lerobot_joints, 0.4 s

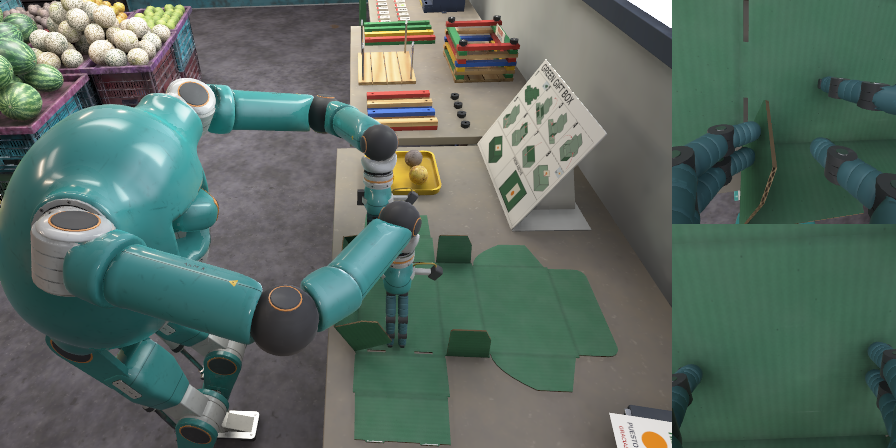R joints 100 37 -74 81 -98 85 -27, 543 -36 17, 1 0 -100, 5 -100 0, 126, tips 0 -73 145, 12 72 147, -12 72 146. L joints 83 51 -47 103 -98 93 -21, 495 94 73, 0 -21 -98, 7 -97 21, 40, tips 0 29 145, 12 -26 146, -12 -30 147. Torso joints 405. Base. Camera 535 -711 790, -12 77 -63, 99 12 -4
{"right_j1.pos": 100.2, "right_j2.pos": 36.6, "right_j3.pos": -73.7, "right_j4.pos": 80.9, "right_j5.pos": -97.6, "right_j6.pos": 85.3, "right_j7.pos": -27.1, "right_grip.pos": 100, "right_thumb_x.pos": 0.0, "right_thumb_y.pos": -72.9, "right_thumb_z.pos": 144.9, "right_index_x.pos": 11.5, "right_index_y.pos": 72.0, "right_index_z.pos": 146.6, "right_middle_x.pos": -11.5, "right_middle_y.pos": 72.3, "right_middle_z.pos": 146.5, "left_j1.pos": 82.8, "left_j2.pos": 50.5, "left_j3.pos": -47.1, "left_j4.pos": 103.4, "left_j5.pos": -98.1, "left_j6.pos": 93.1, "left_j7.pos": -20.5, "left_grip.pos": 32, "left_thumb_x.pos": 0.0, "left_thumb_y.pos": 29.0, "left_thumb_z.pos": 145.4, "left_index_x.pos": 11.5, "left_index_y.pos": -25.8, "left_index_z.pos": 146.1, "left_middle_x.pos": -11.5, "left_middle_y.pos": -30.0, "left_middle_z.pos": 147.2, "t1.pos": 404.7, "forward.pos": 0.0, "left.pos": 0.0, "turn_left.pos": 0.0}

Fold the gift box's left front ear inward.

{"right_j1.pos": 99.2, "right_j2.pos": 36.8, "right_j3.pos": -73.8, "right_j4.pos": 80.7, "right_j5.pos": -97.7, "right_j6.pos": 84.0, "right_j7.pos": -28.0, "right_grip.pos": 90, "right_thumb_x.pos": 0.0, "right_thumb_y.pos": -67.2, "right_thumb_z.pos": 146.6, "right_index_x.pos": 11.5, "right_index_y.pos": 64.0, "right_index_z.pos": 148.7, "right_middle_x.pos": -11.5, "right_middle_y.pos": 62.2, "right_middle_z.pos": 148.5, "left_j1.pos": 87.5, "left_j2.pos": 41.7, "left_j3.pos": -52.9, "left_j4.pos": 99.2, "left_j5.pos": -97.6, "left_j6.pos": 97.6, "left_j7.pos": -25.2, "left_grip.pos": 31, "left_thumb_x.pos": 0.0, "left_thumb_y.pos": 29.2, "left_thumb_z.pos": 145.6, "left_index_x.pos": 11.5, "left_index_y.pos": -27.8, "left_index_z.pos": 146.1, "left_middle_x.pos": -11.5, "left_middle_y.pos": -27.0, "left_middle_z.pos": 146.2, "t1.pos": 404.1, "forward.pos": 0.0, "left.pos": -0.1, "turn_left.pos": 0.0}
